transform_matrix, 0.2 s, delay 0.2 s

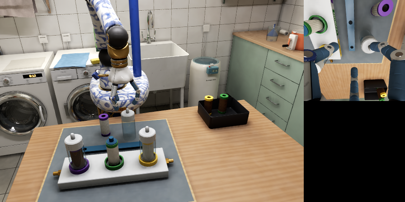R 475 55 1080, 1 -1 -100, -85 53 -2, 73, tips 0 -44 146, 39 22 147, -38 22 146. Base. Camera 1278 70 1507, -88 11 -47, 13 99 -2
matrix: -0.529 -0.848 0.014 0.475 -0.849 0.529 -0.009 0.055 0.001 -0.017 -1.000 1.080; gripper: 0.073; thumb: 0.000 -0.044 0.146; index: 0.039 0.022 0.147; middle: -0.038 0.022 0.146
base: 0.000 0.000 0.000

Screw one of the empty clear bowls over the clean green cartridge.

matrix: -0.041 -0.999 0.008 0.424 -0.999 0.041 -0.008 0.071 0.008 -0.008 -1.000 1.053; thumb: 0.000 -0.045 0.146; middle: -0.039 0.022 0.146
